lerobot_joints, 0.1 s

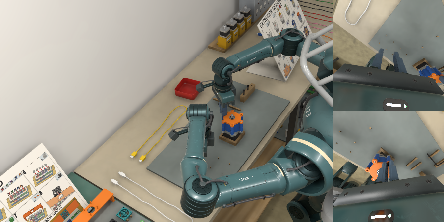R joints 95 9 -89 83 -85 92 -164, 461 22 128, 0 0 -100, 85 -53 0, 7. L joints 116 65 -108 121 -78 89 -90, 376 265 144, 0 0 -100, 57 -82 0, 29. Torso joints 378. Base. Camera -209 940 1193, 54 -50 -68, -74 -66 -10
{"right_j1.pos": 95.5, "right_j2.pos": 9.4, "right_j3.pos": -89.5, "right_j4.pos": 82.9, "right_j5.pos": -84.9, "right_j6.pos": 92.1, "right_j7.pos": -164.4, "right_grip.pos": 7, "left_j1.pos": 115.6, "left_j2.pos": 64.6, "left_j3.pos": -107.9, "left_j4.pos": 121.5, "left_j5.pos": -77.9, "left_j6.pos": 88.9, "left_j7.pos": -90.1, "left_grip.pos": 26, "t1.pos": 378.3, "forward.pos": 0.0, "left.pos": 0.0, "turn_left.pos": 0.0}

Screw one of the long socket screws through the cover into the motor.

{"right_j1.pos": 95.5, "right_j2.pos": 9.4, "right_j3.pos": -89.5, "right_j4.pos": 82.9, "right_j5.pos": -84.8, "right_j6.pos": 92.1, "right_j7.pos": -161.8, "right_grip.pos": 0, "left_j1.pos": 115.6, "left_j2.pos": 64.6, "left_j3.pos": -107.9, "left_j4.pos": 121.5, "left_j5.pos": -77.9, "left_j6.pos": 88.9, "left_j7.pos": -90.1, "left_grip.pos": 26, "t1.pos": 378.3, "forward.pos": 0.0, "left.pos": 0.0, "turn_left.pos": 0.0}
